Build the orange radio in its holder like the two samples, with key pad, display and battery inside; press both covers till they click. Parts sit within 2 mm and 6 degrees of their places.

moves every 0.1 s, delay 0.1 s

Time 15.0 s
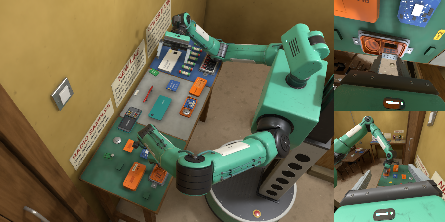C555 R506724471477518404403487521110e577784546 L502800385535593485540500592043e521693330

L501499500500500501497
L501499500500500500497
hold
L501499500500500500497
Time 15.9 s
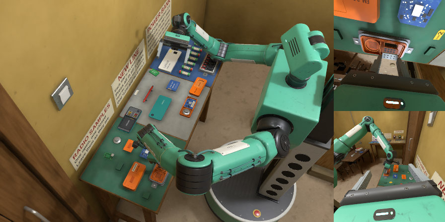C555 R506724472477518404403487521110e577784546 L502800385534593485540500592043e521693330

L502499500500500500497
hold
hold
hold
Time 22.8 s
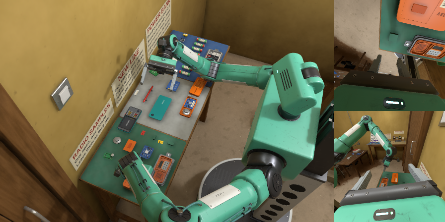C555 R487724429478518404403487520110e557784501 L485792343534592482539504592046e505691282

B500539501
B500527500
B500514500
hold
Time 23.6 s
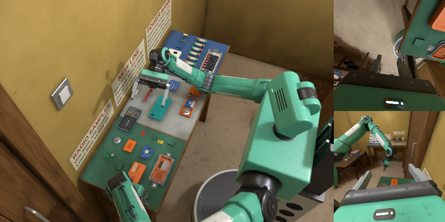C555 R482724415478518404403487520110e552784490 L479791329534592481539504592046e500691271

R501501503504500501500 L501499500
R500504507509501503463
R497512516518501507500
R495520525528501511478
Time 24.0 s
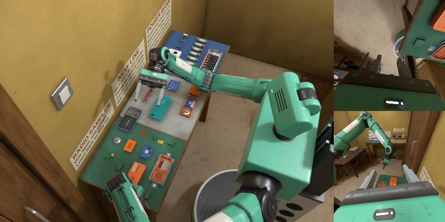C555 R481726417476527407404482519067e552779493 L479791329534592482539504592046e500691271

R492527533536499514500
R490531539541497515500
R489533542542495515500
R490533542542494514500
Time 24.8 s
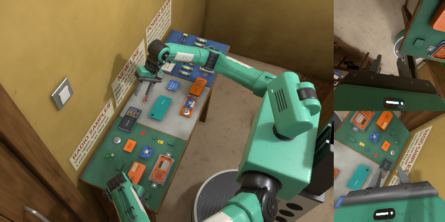C555 R471753450461589475420454461046e557755509 L479791329534592482539504592046e500691271

R490533541528487505500
R490532541525487504500
R489533540521486503500
R489533540518485501500
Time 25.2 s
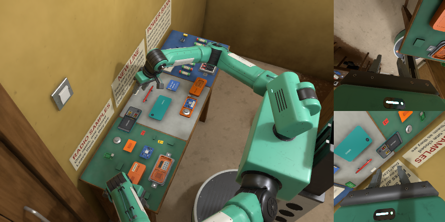C555 R466768468457590504434471431046e563755514 L479791329534592482539504592046e500691271

R489533541513484499500
R490533540509483497500
R491534538508484495500
R492534532508487493500e499508497
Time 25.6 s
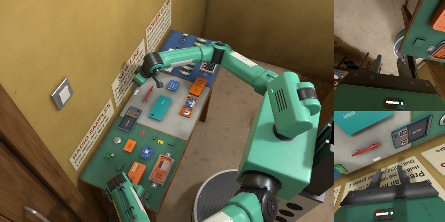C555 R461783485458590510452488413046e568757517 L479791329534592482539504592046e500691271

R494528523507491494500
R497521512505495495500
R499512505503498497500
R501507501
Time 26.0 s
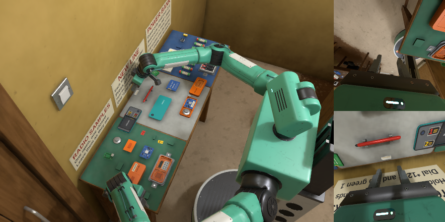C555 R459794494465593514463499407046e566759515 L479791329534592482539504592046e500691271

hold
hold
hold
hold
hold
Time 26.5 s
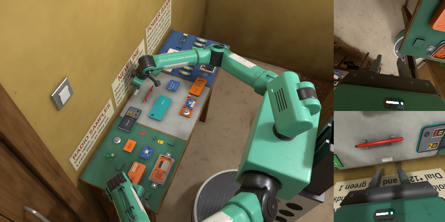C555 R459796494465593514463500407046e566759515 L479791329534592482539504592046e500691271

R502498500
hold
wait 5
R501502501
R501506502500501500500
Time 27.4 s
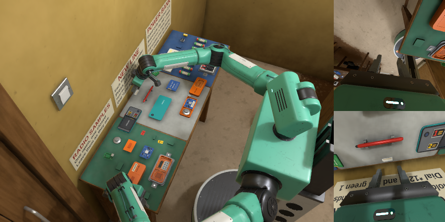C555 R459796494465593514463500407046e566759515 L479791329534592482539504592046e500691271

R500510502500502500500
R500512502500502500500
R500514502
R501514502500501501500
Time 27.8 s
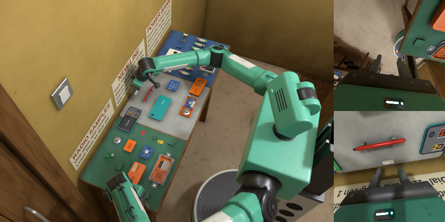C555 R459801495466593515460500408046e566761515 L479791329534592482539504592046e500691271

R501513501
R501511500500501500500
R501508500
R501505500
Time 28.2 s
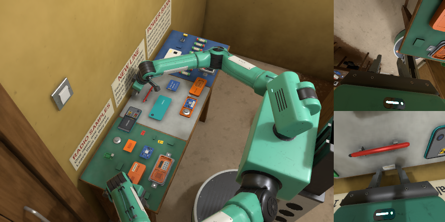C555 R459807495466593515459500409046e567764514 L479791329534592482539504592046e500691271

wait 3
R501499500
R501498500
R501497500
R501497500500500500486
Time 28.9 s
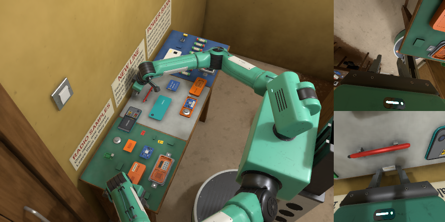C555 R459807495466593516459500409046e567764514 L479791329534592482539504592046e500691271

hold
hold
hold
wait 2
R501493500
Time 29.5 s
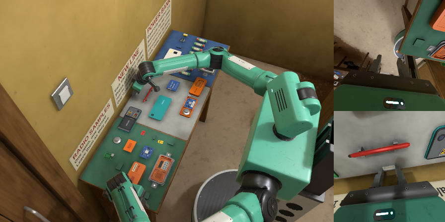C555 R459806495466593516459500409035e567763514 L479791329534592482539504592046e500691271

R501485500500500501500
R503476496500500502500
R505471488500499504500
R510470473499499506500
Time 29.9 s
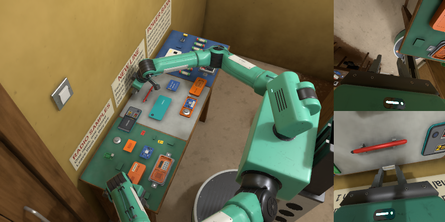C555 R459799494464592516459500409035e567760516 L479791329534592482539504592046e500691271

R515473458498499506500
R518482448497499505500e498506497
R519491442495499503500
R521497439494498501500
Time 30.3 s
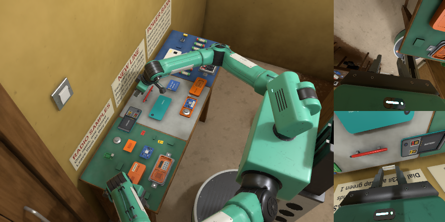C555 R465790475456589512461493408035e567762515 L479791329534592482539504592046e500691271

R521498440495498500500
R521500440495499499500
R521500440495499499500
R521499440495498499500e481512479
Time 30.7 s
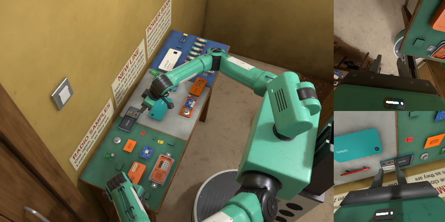C555 R473789449456590504463486408035e561765509 L479791329534592482539504592046e500691271

R521499440494498498500
R521499440494499498500
R521499441495499499500
R521499441497499498500
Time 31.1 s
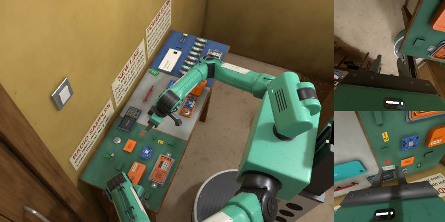C555 R482789422457590496464479409035e551769498 L479791329534592482539504592046e500691271

R521500441499499497500e473506461
R520505444504500495500e468496454
R518511449510501494500e464473455
R514515464513502495500e468458463
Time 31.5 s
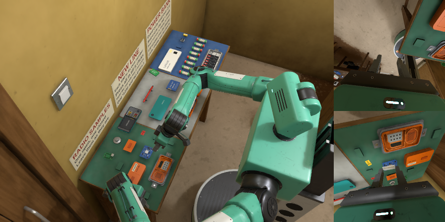C555 R490791397463593499463484408035e537765480 L479791329534592482539504592046e500691271

R509516479512503496500e477462470
R505514492507502497500e489481483
R502510498
R502506501
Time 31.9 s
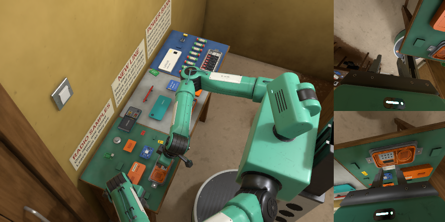C555 R493798389468594514460500408035e531755472 L479791329534592482539504592046e500691271

R501502501500500500500
R501499500
hold
hold
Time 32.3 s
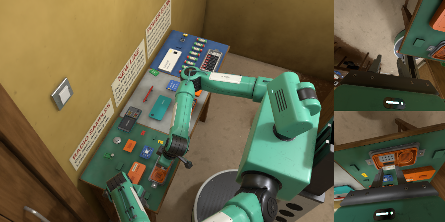C555 R493799389468594514460500408035e531755471 L479791329534592482539504592046e500691271

hold
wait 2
R500503501
R499507502
R499509502
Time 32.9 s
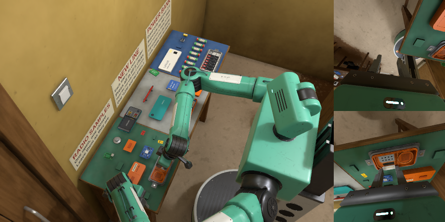C555 R492801389468594514460500408035e531756472 L479791329534592482539504592046e500691271

R499508501
R500505501
R501503500
hold
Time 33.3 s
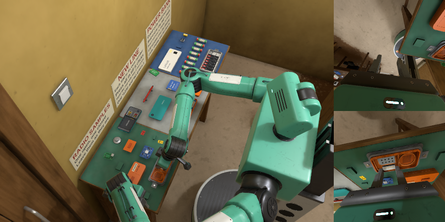C555 R492804389468594514460500408035e532757472 L479791329534592482539504592046e500691271

R501501500
R501501501
R501502501
R501502501
hold
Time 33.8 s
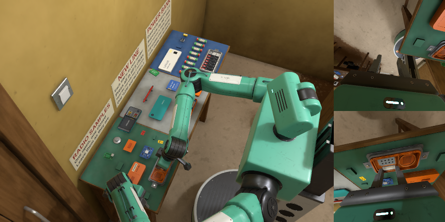C555 R492804389468594514460500408035e532758472 L479791329534592482539504592046e500691271

hold
R501500501500500500510
R501499501500500500503
hold
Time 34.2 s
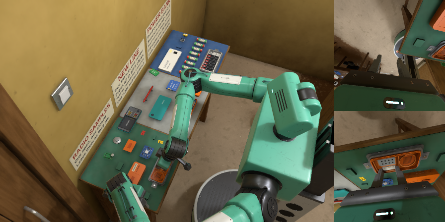C555 R492804389468594514460500408043e532757472 L479791329534592482539504592046e500691271

hold
hold
hold
hold
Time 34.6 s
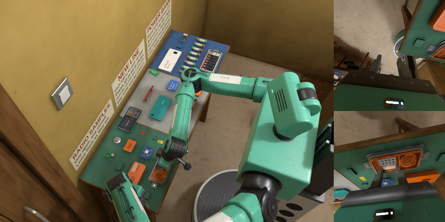C555 R492804389468594514460500408038e532757472 L479791329534592482539504592046e500691271

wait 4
R501500501
hold
hold
R501499501
R502498502
R502494502
R501488501499500501500
R497481502495499502500
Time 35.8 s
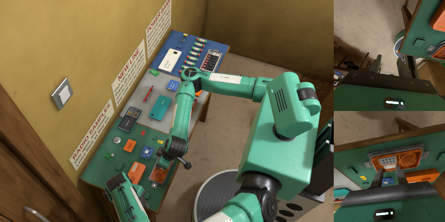C555 R492802390467594513460499408038e532756473 L479791329534592482539504592046e500691271

R492476506492497503497
R480475513489494505500
R468477519488492507500
R459484525492491507500e515502527
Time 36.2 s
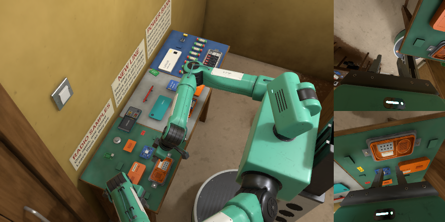C555 R483792395461592497468483407035e536754483 L479791329534592482539504592046e500691271

R454491528497490506495
R451496528501491506500
R451498529505492505500
R451500529508493503500
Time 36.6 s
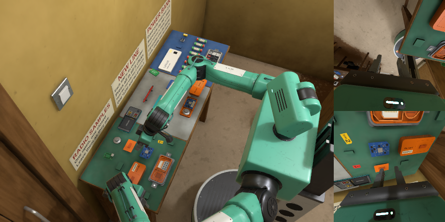C555 R462790407455589492483482403030e539752488 L479791329534592482539504592046e500691271

R452500529510493502500
R456502526510494502500
R463504523509495501500
R475508516507496500500
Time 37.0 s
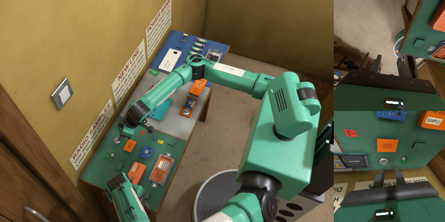C555 R443791418454589500492496400030e536748484 L479791329534592482539504592046e500691271

R487509509505498500500
R495508503
R500505501
R502502500500500500500
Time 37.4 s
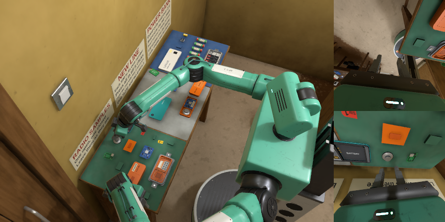C555 R439795421454589503494500400030e534748481 L479791329534592482539504592046e500691271

hold
hold
hold
R501499500
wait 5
R501503501
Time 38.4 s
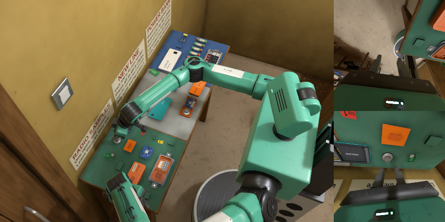C555 R439795421455589503494500400030e534748481 L479791329534592482539504592046e500691271

R501507501
R501511501
R501513502
R501514501e500512497
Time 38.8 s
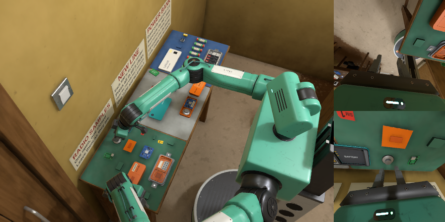C555 R439800421455589503494500400030e535751481 L479791329534592482539504592046e500691271

R501512501
R501509500
R501506501
hold
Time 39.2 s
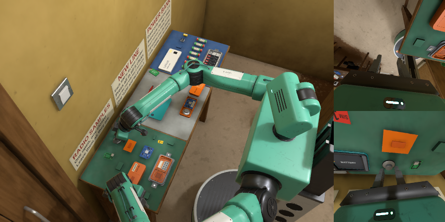C555 R439804421455589503494500400030e535754481 L479791329534592482539504592046e500691271

hold
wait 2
R501499500500500500486
hold
hold
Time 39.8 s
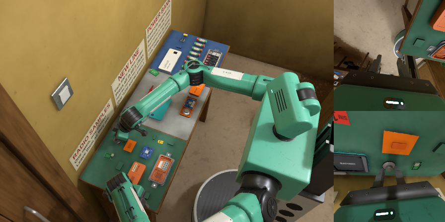C555 R439805421455589503494500400020e535754480 L479791329534592482539504592046e500691271

hold
hold
R502499501500500500496
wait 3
R501493500
R502486499
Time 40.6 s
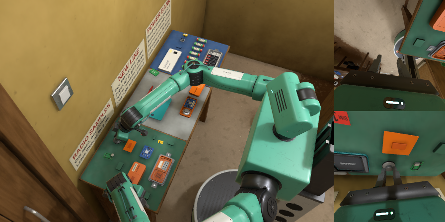C555 R439804421455589503494500400019e535753481 L479791329534592482539504592046e500691271

R506478496499499501500
R512474492497498502500
R523473481495497502500
R534476471495496501500
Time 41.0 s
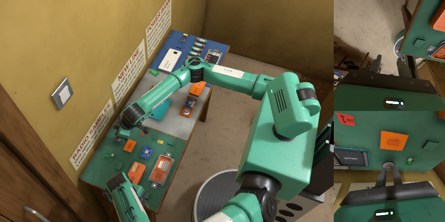C555 R444794417453588498496496400019e536750484 L479791329534592482539504592046e500691271

R541484464496495499500
R545492461496495498500e500504499
R547497460497495498500e499508496
R547499459498495498500e496506491
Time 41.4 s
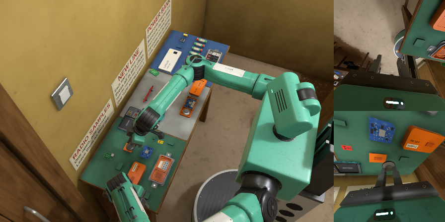C555 R462790400454588490504491400019e536750484 L479791329534592482539504592046e500691271

R547499459499495498500e493505485
R547501459501495498500
R544505463503496499500
R539509467505497500500
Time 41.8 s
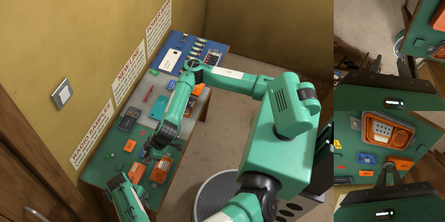C555 R481791382457589489510492401019e533751477 L479791329534592482539504592046e500691271

R528513476506499501500
R517515486505500502500
R509514494503500501500
R504510499
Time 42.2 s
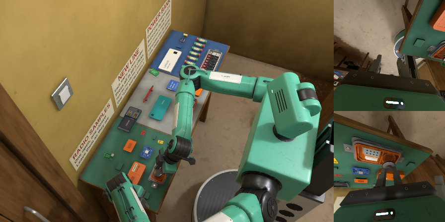C555 R489797375455589495511500401019e530752470 L479791329534592482539504592046e500691271

hold
R501501501
hold
hold
hold
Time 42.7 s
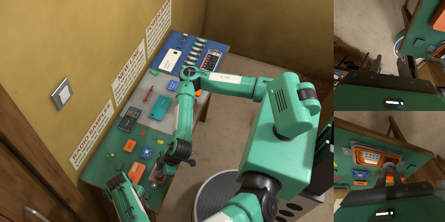C555 R489798375455589495511500401019e530753470 L479791329534592482539504592046e500691271

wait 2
R501502500501500501500
R501505499
R501506499
R501505500500500501500
R501503501
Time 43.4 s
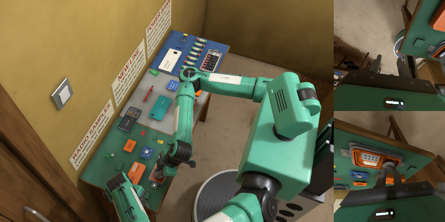C555 R489801374455589496511501401019e530754469 L479791329534592482539504592046e500691271

R501502501
R501502500
R501502500
R501502500
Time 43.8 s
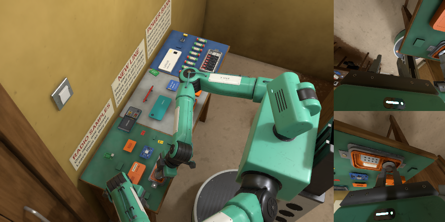C555 R489802375454589496511501401019e530754469 L479791329534592482539504592046e500691271

R502503501
R502503501
hold
hold
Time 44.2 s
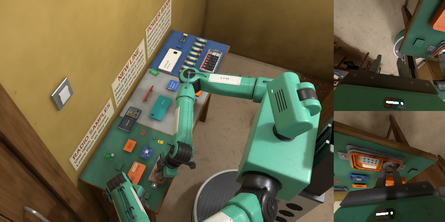C555 R489803375454589495511501401019e530755469 L479791329534592482539504592046e500691271

R501501500500500500510
R501501500500500500506
hold
hold
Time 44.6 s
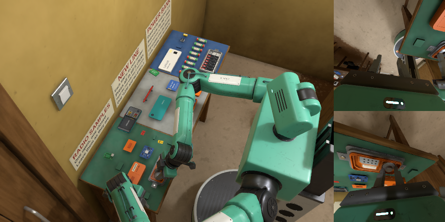C555 R489804374454589496511501401026e530755469 L479791329534592482539504592046e500691271

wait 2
R501493501
R501486502499500499500
R498479507496502497500e502496507
R494475515493506494500e506499516
